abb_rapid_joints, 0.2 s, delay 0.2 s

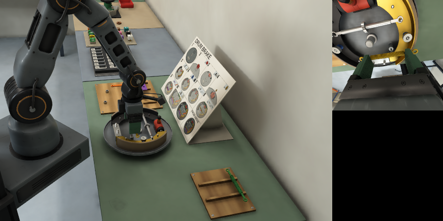R joints 26 18 134 -1 28 14, 347 -145 102, 0 -1 -100, -63 -77 1, 79. Torso joints 587. Base. Camera -394 -749 807, 70 44 -56, 57 -82 7
MoveAbsJ [26.5,17.9,133.9,-1.1,28.1,13.9], vmax, fine, tool0;
g_MoveTo 78.7;
Set_torso [587.5];
Set_base [0.0,0.0,0.0];

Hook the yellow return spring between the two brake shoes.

MoveAbsJ [18.0,20.1,137.6,-0.4,22.4,21.6], vmax, fine, tool0;
g_MoveTo 66.9;
